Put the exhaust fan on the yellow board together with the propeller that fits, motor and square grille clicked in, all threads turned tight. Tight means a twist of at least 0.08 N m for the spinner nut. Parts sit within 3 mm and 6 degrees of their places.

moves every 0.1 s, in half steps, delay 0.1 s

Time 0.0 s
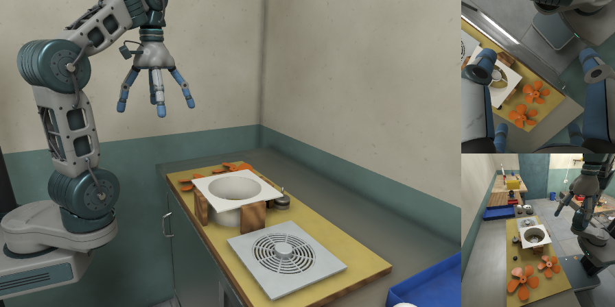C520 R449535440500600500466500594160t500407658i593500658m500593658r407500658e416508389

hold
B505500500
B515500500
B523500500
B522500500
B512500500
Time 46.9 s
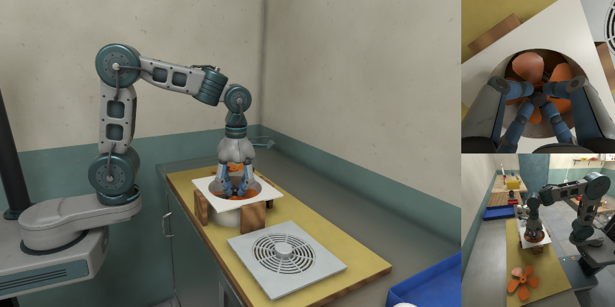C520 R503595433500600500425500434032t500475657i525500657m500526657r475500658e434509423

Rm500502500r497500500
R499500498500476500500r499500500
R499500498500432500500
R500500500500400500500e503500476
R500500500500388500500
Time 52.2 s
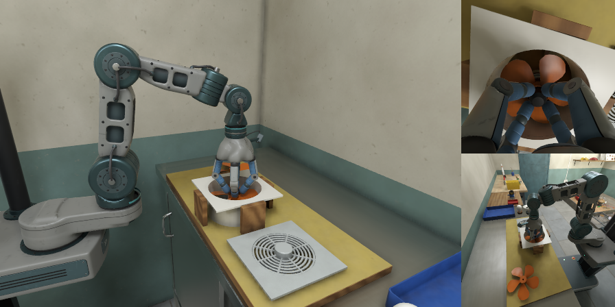C520 R503595434501600500492500400027t500478658i522500658m500524658r476500658e435509418

R499498498t500484499i516500499m500515500r485500499
R500492500t500482499m500511500r489500500
R502466499t500489500i510500500
R504440492t500498500
R522438458
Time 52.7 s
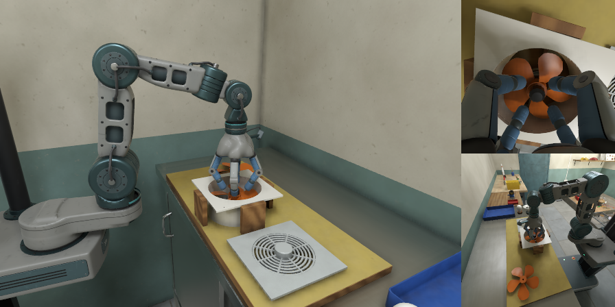C520 R503590433501600500492500400055t500461657i536500657m500536657r464500657e434509418

R541452419t500502500
R558476392
R563492384
R563500384
R562500383
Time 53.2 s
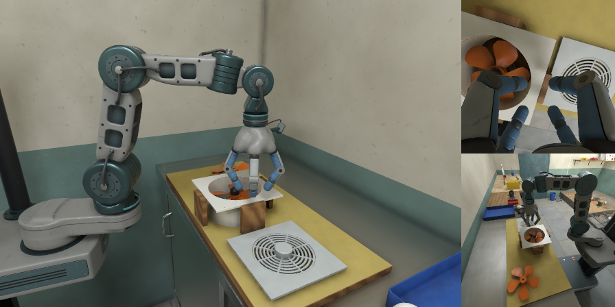C520 R517582407500600500492500400053t500464657i536500657m500536657r464500657e445511408

R562502383
R558510392
R540528425
R521540461
R508530487
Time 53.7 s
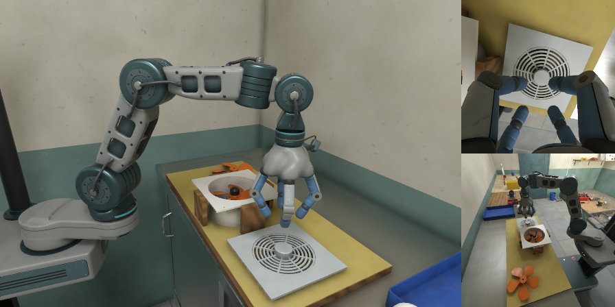C520 R529586385500600500492500400053t500464657i536500657m500536657r464500657e458516398

hold
hold
hold
hold
hold
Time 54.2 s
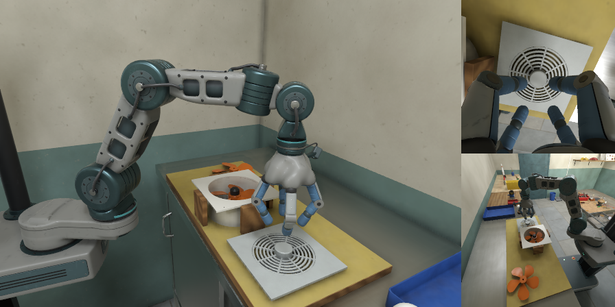C520 R530588384500600500492500400053t500464657i536500657m500536657r464500657e459517397

R501520502
R504540502
R504562502501500502500
R501570502
R500564500
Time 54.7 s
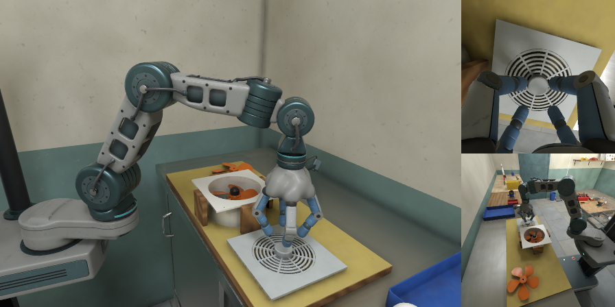C520 R531600384500600500492500400053t500464657i536500657m500536657r464500657e462518397

R501550502t500505500i496500500m500494500r506500500
R498530501t500511500i490500500m500488500r512500500
R498512501t500511500i489500500m500488500r512500500
Rt500510500i489500500m500493500r505500500
Rt500504497i494500497m500492496r508500496
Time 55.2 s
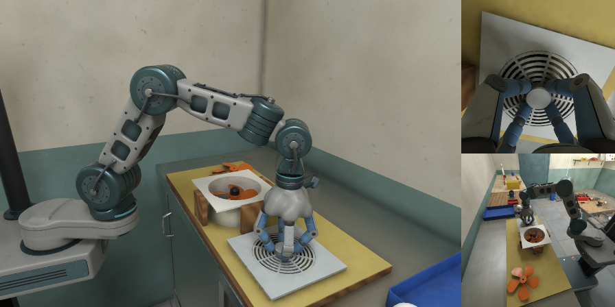C520 R530607384500600500492500400038t500472658i529500658m500529659r471500659e463519397

Rt500514492i479500489m500475487r524500487
Rt500522487i467500480m500464478r536500478
Rt500518491i473500485m500471484r529500484
Rt500517492i474500486r528500485
hold
R500482497
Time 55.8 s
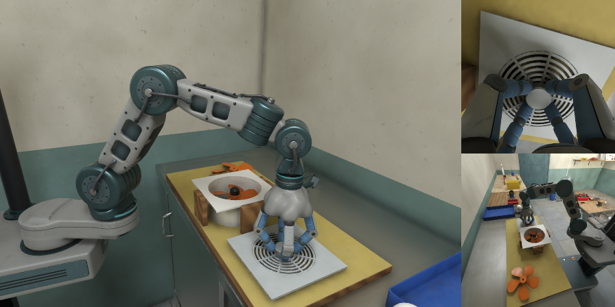C520 R530607384500600500492500400036t500473656i528500657m500528657r473500657e463519397

R503452493
R504416492
R504386495
R488388521t500520490i470500483m500467481r531500482
R465416561t500522489i466500480m500464478r535500479e457474526
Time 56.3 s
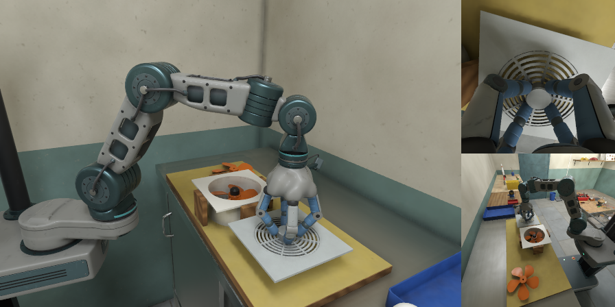C520 R531588383500600500492500400035t500473656i528500657m500528657r473500657e459517397

R446450597t500524487i463500477m500461475r538500476
R438478613
R436496617
R435500620
R434500618
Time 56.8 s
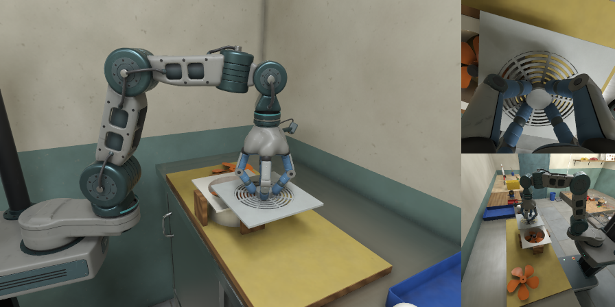C520 R516579409500600500492500400035t500473656i528500657m500527657r474500657e442510410

R436500617501502502500
R448510596
R465526561
R484530529
R494516509
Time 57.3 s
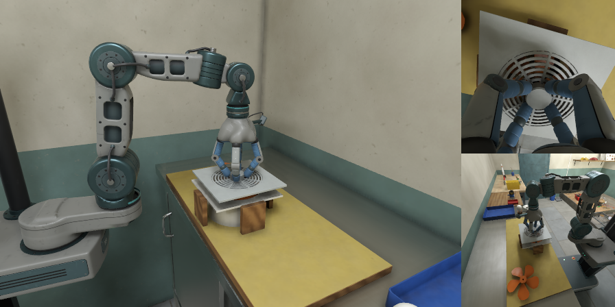C520 R503582432500600500491500400035t500473656i528500657m500527657r474500657e433509417

hold
hold
hold
R500500500
hold
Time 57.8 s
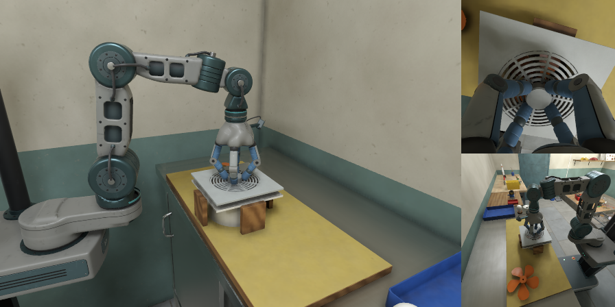C520 R503584433500600500491500400035t500473656i528500657m500527657r474500657e433509418

R500506500497500500500
R501514502496500501500
R500522503
R498526501
R499526498
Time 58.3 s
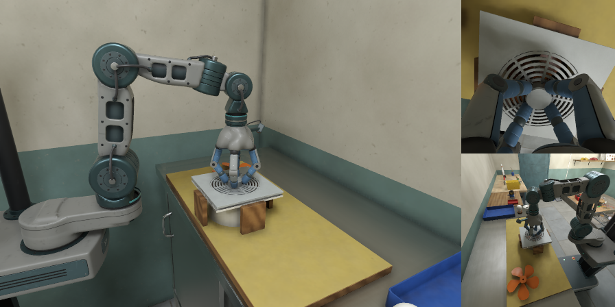C520 R503588434499600498491498400035t500474656i527500656m500527657r474500657e434509419

R500528500
R500528500
R500528500
hold
hold
R500516500
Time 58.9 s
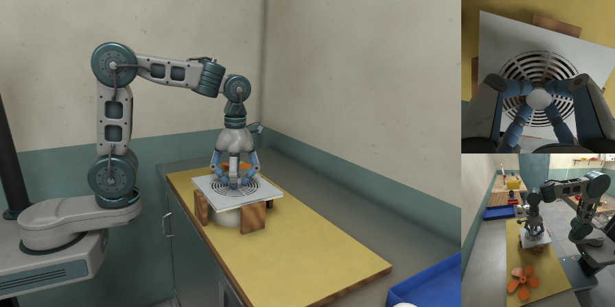C520 R502588434500600499491499400035t500474656i528500656m500527657r474500656e434509419

R500506500
R500496500
R500490500
R500490500
R500490500
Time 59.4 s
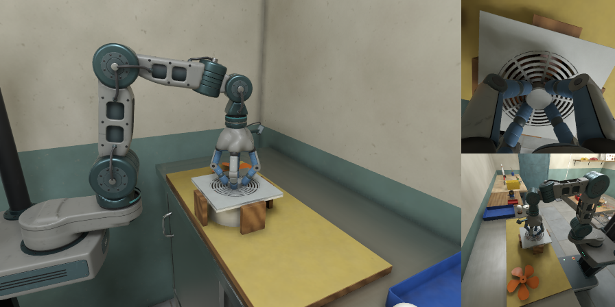C520 R503588434499600498491498400035t500473656i528500656m500527657r474500657e434509419

hold
hold
hold
R500498500t500513495i480500491m500479490r521500490
R500502500t500501500i499500500m500501500r499500500
R500502500t500498500i502500500m500502500r498500500
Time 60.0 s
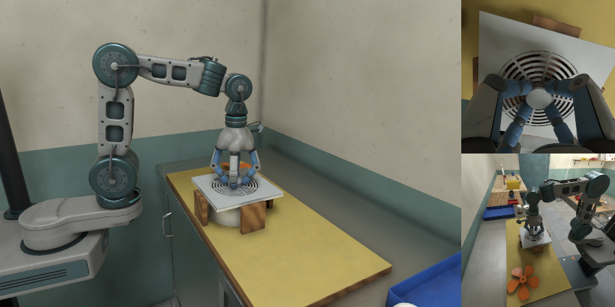C520 R503588434499600498491498400036t500473656i528500657m500528657r473500657e434509419

Rt500496500i504500500m500503500r497500500
R500498500t500491500i508500500m500508500r491500500
R500492500t500491501i508500500m500509500r490500500
R500474500t500494501m500506500r493500500
R497452500
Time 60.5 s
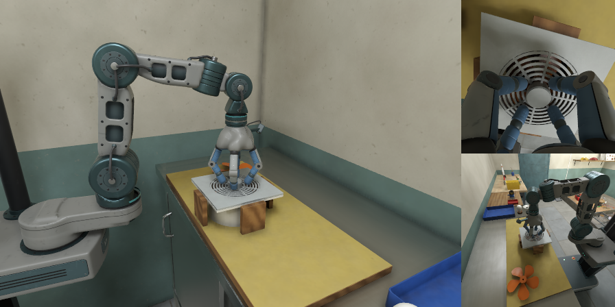C520 R503585434500600499491498400057t500462657i537500657m500538658r462500657e434509419

R488432494
R480424489502500499500
R470444485503500500500
R466470483e469498480
R476490487
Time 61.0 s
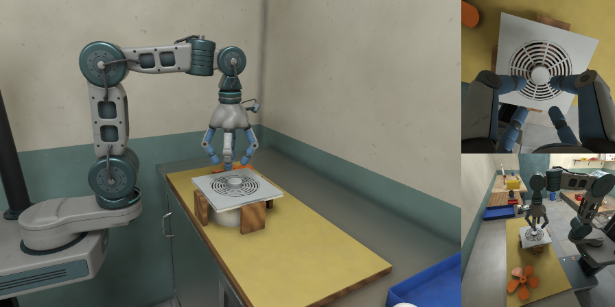C520 R498571431500600500491500400057t500462657i538500657m500538658r461500657e428508417

hold
hold
hold
hold
hold
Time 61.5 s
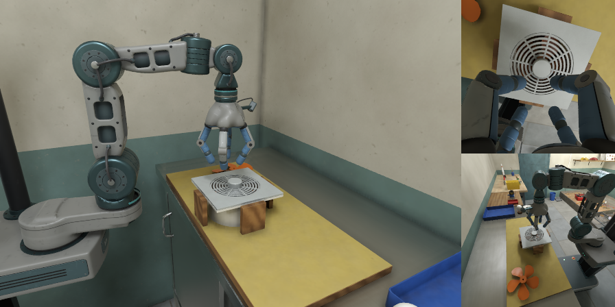C520 R496570430500600500491500400057t500462657i538500657m500538658r461500657e426508415

hold
hold
hold
hold
hold
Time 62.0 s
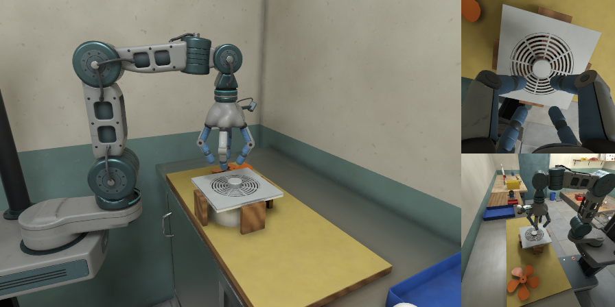C520 R496570430499600500491500400057t500462657i538500657m500538658r461500657e426508415

done
